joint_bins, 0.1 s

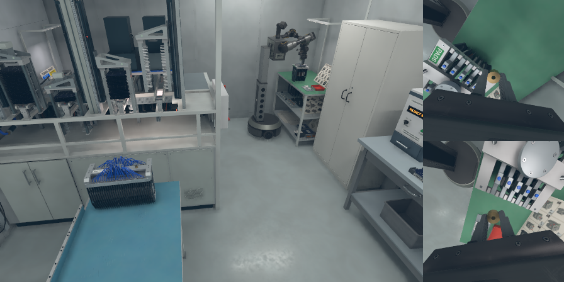R joints 113 3 -121 107 -56 15 -114, 467 -49 302, 0 0 -100, 81 58 0, 25. L joints 109 25 -119 99 -67 14 103, 544 212 302, 0 0 -100, 86 51 0, 25. Torso joints 943. Base. Camera -1268 -3736 1252, 8 86 -51, 99 -10 -1

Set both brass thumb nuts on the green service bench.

123 136 123 125 128 124 153 0 131 139 124 143 130 123 104 0 129 128 128 128
